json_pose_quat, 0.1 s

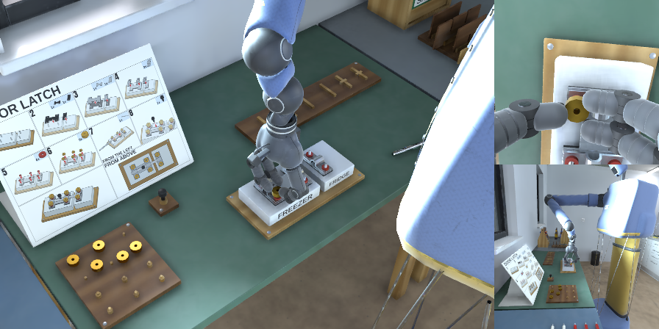R 478 -91 78, -1 1 -100, 95 -32 -1, 12, tips 0 -20 159, 15 14 161, -15 15 161. Base. Camera 48 766 1111, 36 -61 -71, -86 -52 1
{"arm": {"position": [0.478, -0.091, 0.078], "rotation": [0.004, -0.813, -0.583, 0.000], "gripper": 0.012, "thumb": [0.000, -0.020, 0.159], "index": [0.015, 0.014, 0.161], "middle": [-0.015, 0.015, 0.161]}, "base": [0.000, 0.000, 0.000]}

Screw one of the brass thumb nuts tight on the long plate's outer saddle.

{"arm": {"position": [0.477, -0.091, 0.077], "rotation": [0.001, -0.914, -0.405, 0.000], "gripper": 0.000, "thumb": [0.000, -0.014, 0.156], "index": [0.015, 0.012, 0.159], "middle": [-0.015, 0.012, 0.159]}}
